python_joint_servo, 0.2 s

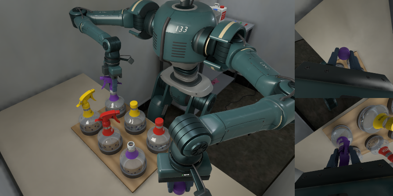R joints 91 53 -99 140 -105 82 -75, 317 -162 172, 15 3 -99, 28 96 7, 32. L joints 94 57 -87 81 -89 97 71, 513 376 252, -1 0 -100, 74 -68 0, 32. Torso joints 435. Base. Camera 730 486 748, -53 -54 -65, -70 71 -1
right.servo_j([1.592, 0.924, -1.736, 2.445, -1.826, 1.435, -1.314])
right.gripper.move(0.032)
left.servo_j([1.638, 0.998, -1.513, 1.412, -1.546, 1.694, 1.244])
left.gripper.move(0.032)
torso.move(0.435)
base.move(0.000, 0.000, 0.000)

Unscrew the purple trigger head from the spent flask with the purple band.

right.servo_j([1.624, 0.909, -1.782, 2.425, -1.821, 1.404, -1.775])
right.gripper.move(0.000)
left.servo_j([1.641, 0.993, -1.512, 1.405, -1.545, 1.699, 1.241])
left.gripper.move(0.001)
torso.move(0.432)
